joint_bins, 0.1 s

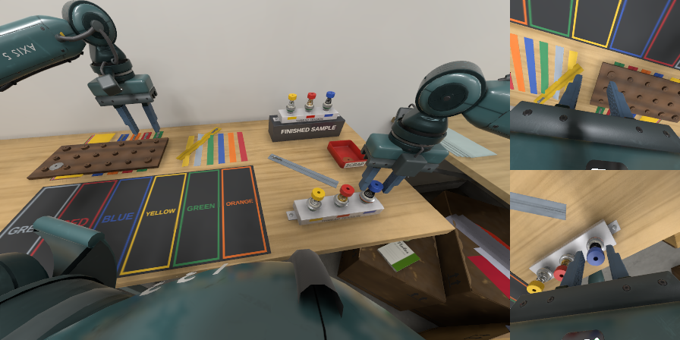R joints 95 46 -83 112 97 -99 -119, 417 -178 84, 0 -1 -100, 9 -100 1, 37. L joints 125 72 -110 100 -77 101 -128, 417 404 142, 1 -1 -100, -42 91 -1, 43. Torso joints 251. Base. Head 15 45. Camera 108 21 381, 68 18 -71, 26 -97 0

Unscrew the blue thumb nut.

128 128 128 128 128 128 168 86 128 128 128 128 128 128 128 99 127 128 128 128 128 128
